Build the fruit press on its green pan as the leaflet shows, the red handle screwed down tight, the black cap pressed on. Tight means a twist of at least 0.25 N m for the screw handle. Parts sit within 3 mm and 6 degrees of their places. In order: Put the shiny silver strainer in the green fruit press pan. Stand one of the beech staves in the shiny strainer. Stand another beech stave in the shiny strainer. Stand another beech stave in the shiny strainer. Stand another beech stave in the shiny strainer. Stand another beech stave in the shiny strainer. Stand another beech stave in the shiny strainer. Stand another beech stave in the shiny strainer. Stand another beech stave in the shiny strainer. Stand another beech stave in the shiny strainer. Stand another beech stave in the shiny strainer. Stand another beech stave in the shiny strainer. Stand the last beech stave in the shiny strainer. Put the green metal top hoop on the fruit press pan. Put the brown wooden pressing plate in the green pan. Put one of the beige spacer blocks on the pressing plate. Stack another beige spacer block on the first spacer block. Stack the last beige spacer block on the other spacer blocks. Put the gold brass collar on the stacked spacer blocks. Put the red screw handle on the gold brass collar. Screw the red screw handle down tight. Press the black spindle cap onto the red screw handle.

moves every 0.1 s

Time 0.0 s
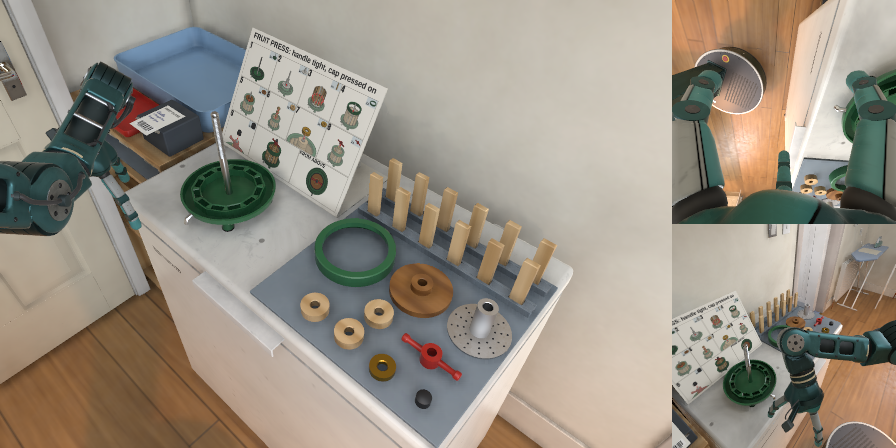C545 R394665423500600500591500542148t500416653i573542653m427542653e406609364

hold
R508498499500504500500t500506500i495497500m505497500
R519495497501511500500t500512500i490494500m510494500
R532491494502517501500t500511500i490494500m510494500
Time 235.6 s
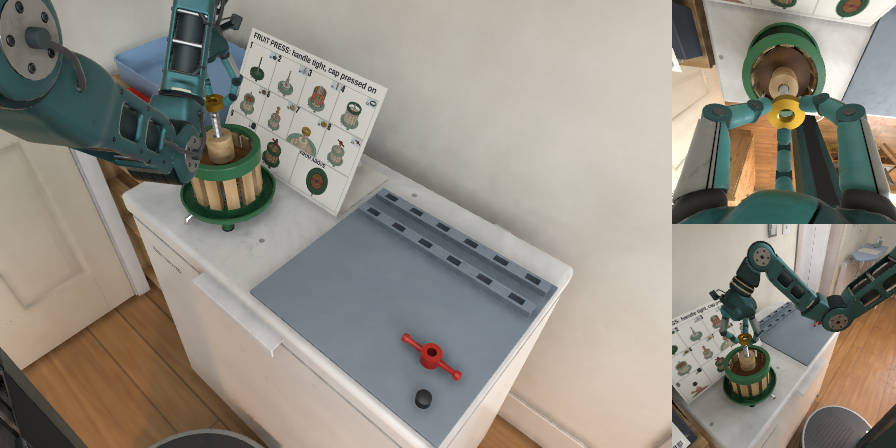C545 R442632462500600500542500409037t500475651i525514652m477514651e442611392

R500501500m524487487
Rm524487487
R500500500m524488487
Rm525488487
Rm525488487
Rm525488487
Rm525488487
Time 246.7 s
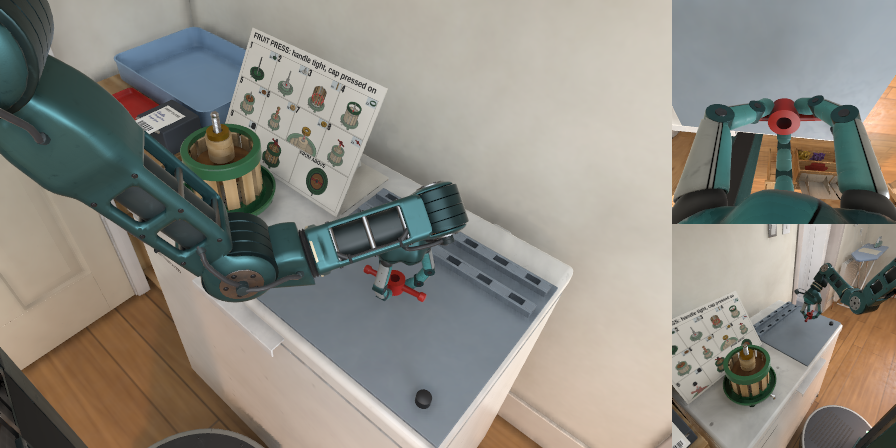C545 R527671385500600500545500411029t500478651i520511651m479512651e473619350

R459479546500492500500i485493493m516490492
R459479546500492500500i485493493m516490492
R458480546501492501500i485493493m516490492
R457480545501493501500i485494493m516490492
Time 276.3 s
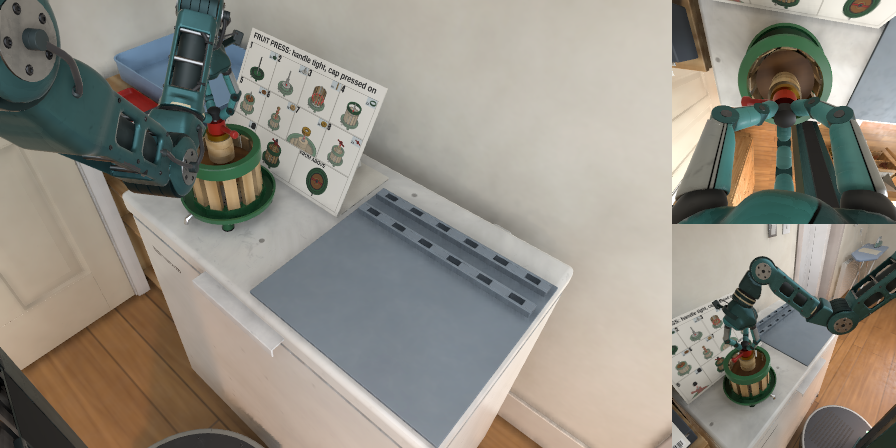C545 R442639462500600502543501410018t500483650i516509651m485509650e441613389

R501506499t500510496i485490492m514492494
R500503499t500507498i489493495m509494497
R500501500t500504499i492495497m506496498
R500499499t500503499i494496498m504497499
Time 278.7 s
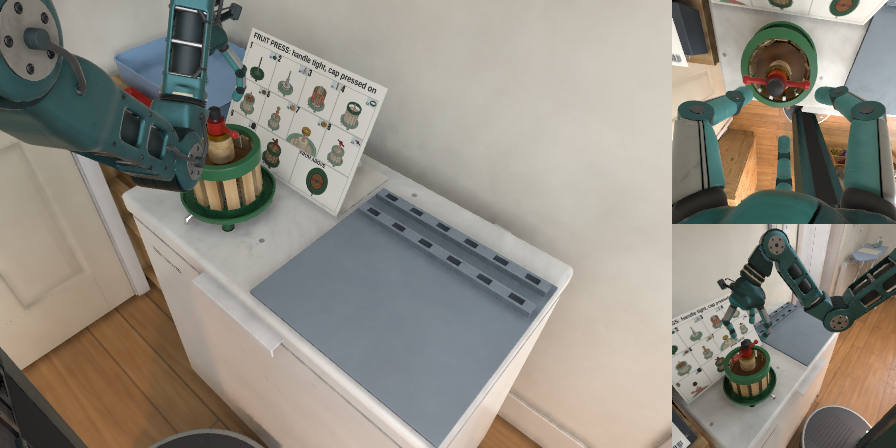C545 R444623455499600506542506409085t500449653i544525653m456525653e443612390

R508484463506502501500
R507488465506502501500
R506491471505501501500
R505494478503501501500
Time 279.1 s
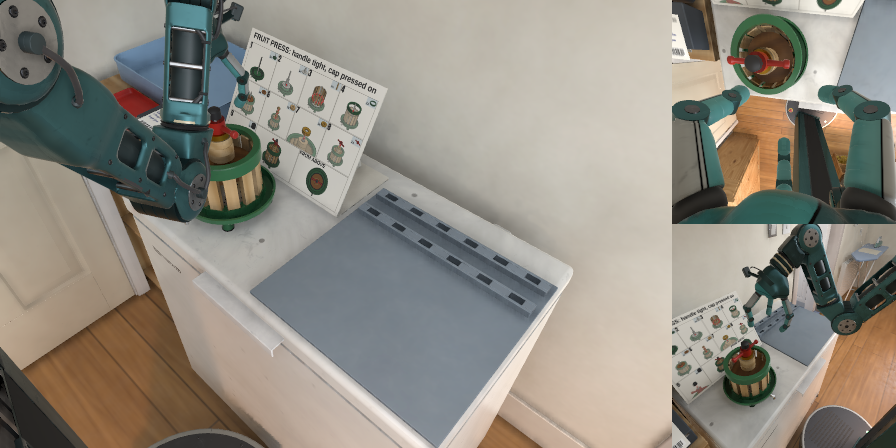C545 R447618442498599515539515409089t500447652i546526653m454527653e445618381

R503497487
R501499495500500500500
hold
R500500500500500500500
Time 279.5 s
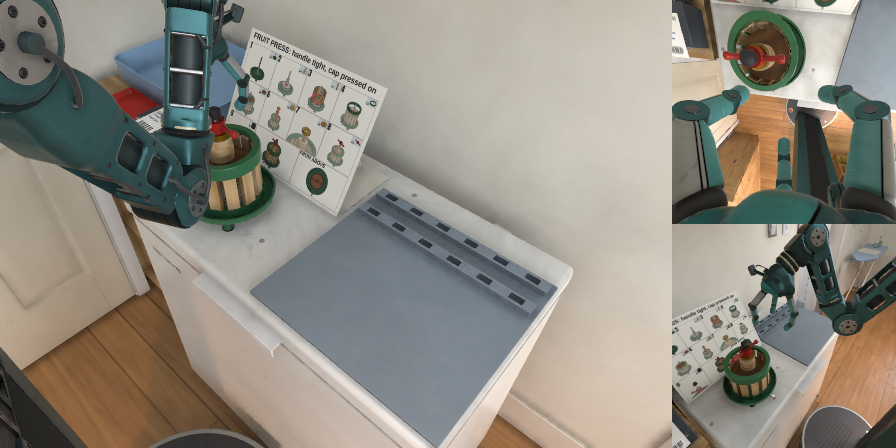C545 R448618440498599516539516409089t500447652i546526653m454527653e446619379

hold
hold
hold
hold
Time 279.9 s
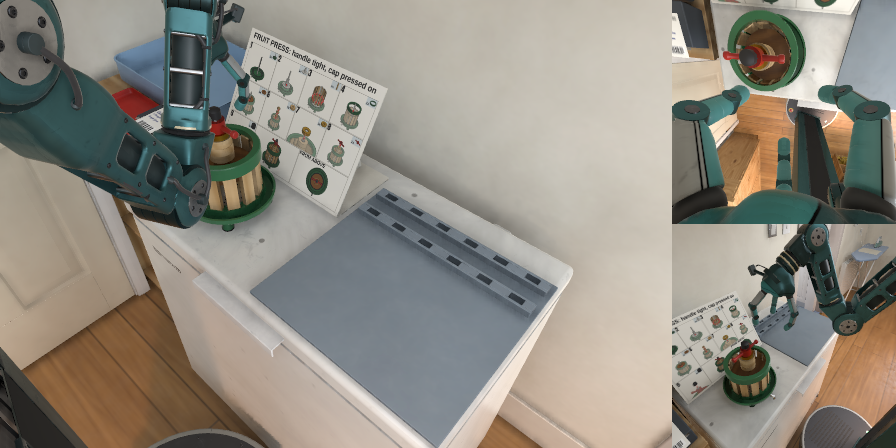C545 R448618439498599516539516409089t500447652i546526653m454527653e446619379

hold
hold
hold
hold
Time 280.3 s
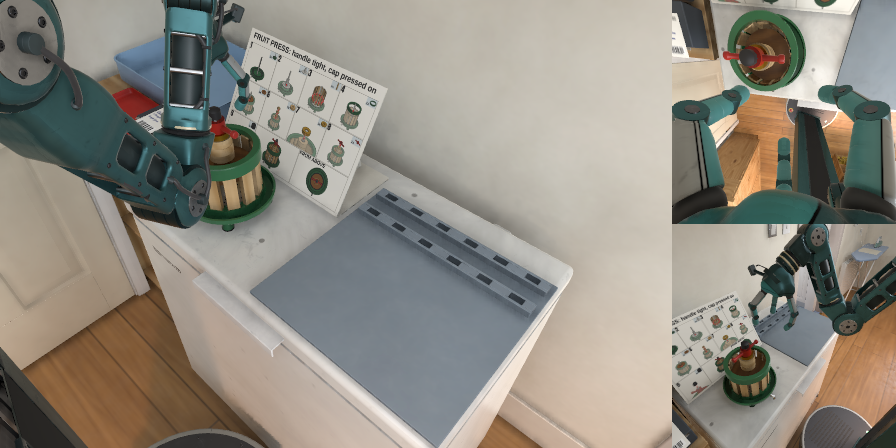C545 R448618440498599516539516409089t500447652i546526653m454527653e446619379

done
